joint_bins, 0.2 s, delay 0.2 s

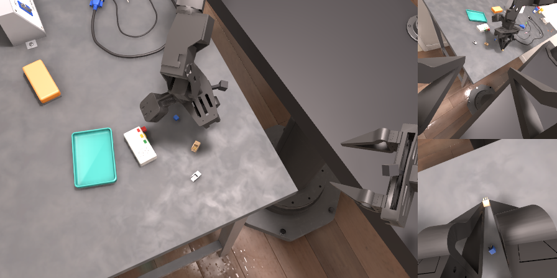R joints 47 44 73 18 77 48, 340 -82 806, -37 4 -93, 13 99 -1, 9. L joints 48 -29 146 39 10 149, 268 202 999, 46 -68 -57, -75 -64 16, 66. Camera 603 287 1623, -25 -34 -91, -86 50 5

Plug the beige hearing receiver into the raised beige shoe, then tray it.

134 137 110 114 146 92 17 128 128 128 128 128 128 255
